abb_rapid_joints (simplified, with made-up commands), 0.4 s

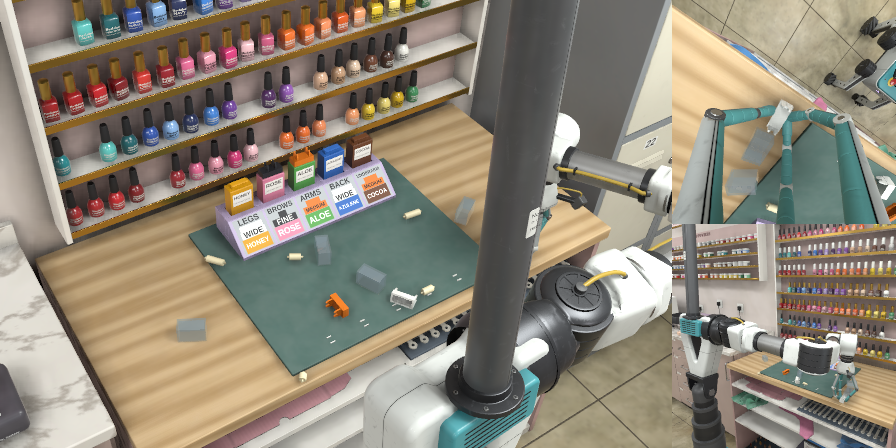R joints 104 99 -108 116 87 -81 -74, 384 -559 12, 0 6 -100, -3 100 6, 13, tips 0 -20 197, 5 8 194, -4 8 194. Torso joints 290. Base. Camera -329 477 1192, 58 -45 -68, -59 -81 4
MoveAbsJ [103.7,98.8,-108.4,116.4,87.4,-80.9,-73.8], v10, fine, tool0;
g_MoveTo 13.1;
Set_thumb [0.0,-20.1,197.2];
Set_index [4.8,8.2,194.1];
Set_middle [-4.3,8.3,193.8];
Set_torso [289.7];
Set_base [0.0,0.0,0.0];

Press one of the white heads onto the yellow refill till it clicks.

MoveAbsJ [104.5,99.0,-106.8,116.7,88.3,-83.2,-73.8], v30, fine, tool0;
g_MoveTo 46.1;
Set_thumb [0.0,20.2,180.4];
Set_index [-29.8,-16.7,171.9];
Set_middle [29.5,-16.5,172.5];
Set_base [0.0,-0.1,0.0];
